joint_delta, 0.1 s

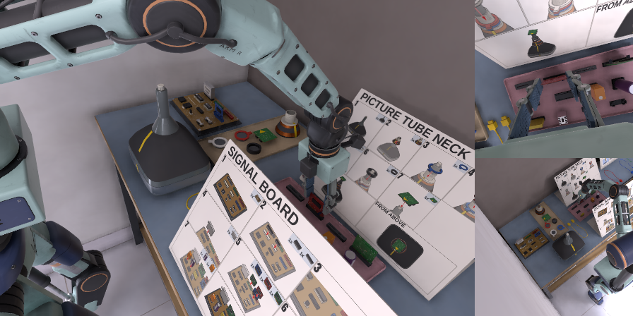R joints 37 66 30 75 -38 36 1, 656 -198 63, 22 0 -98, 3 -100 0, 55. Torso joints 423. Base. Camera 182 -525 624, 43 64 -64, 86 -51 6

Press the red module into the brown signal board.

R502491503504504506500490 B500500500
